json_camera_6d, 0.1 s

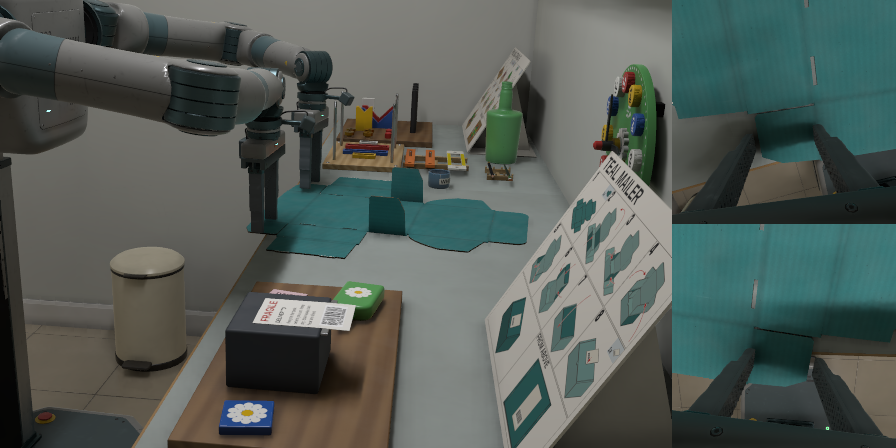R -139 -9 1600, -2 94 33, -24 32 -92, 72. L -60 -102 1904, -4 97 26, -24 24 -94, 72. Base. Camera 1332, 3 -95 -30
{"right": {"position": [-0.139, -0.009, 1.600], "rotation": [0.971, 0.098, -0.217, -0.237, 0.319, -0.917], "gripper": 0.072}, "left": {"position": [-0.060, -0.102, 1.904], "rotation": [0.970, 0.097, -0.224, -0.241, 0.243, -0.940], "gripper": 0.072}, "base": [0.000, 0.000, 0.000]}

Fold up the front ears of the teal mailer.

{"right": {"position": [-0.138, -0.002, 1.605], "rotation": [0.971, 0.096, -0.218, -0.238, 0.320, -0.917], "gripper": 0.072}, "left": {"position": [-0.061, -0.094, 1.904], "rotation": [0.970, 0.096, -0.224, -0.241, 0.242, -0.940], "gripper": 0.072}, "base": [0.000, 0.000, 0.000]}
